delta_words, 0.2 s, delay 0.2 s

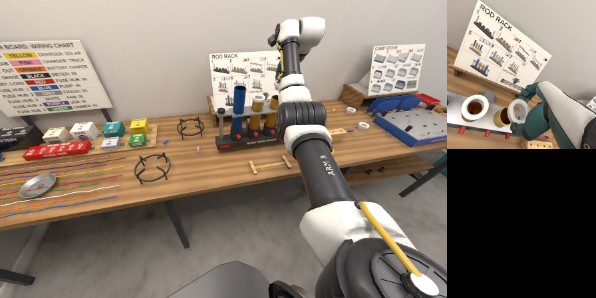R 250 296 716, 0 100 0, 5 0 100, 48, tips 15 16 124, 25 78 125, 6 79 125, -10 43 56, -22 42 51. Base. Head -28 42. Camera 649, 1 70 72, 100 -2 0

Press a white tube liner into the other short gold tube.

R left 1 down 41 away 1 close 15t504537489i497480496m500481495r500500500l500500500 B500500500
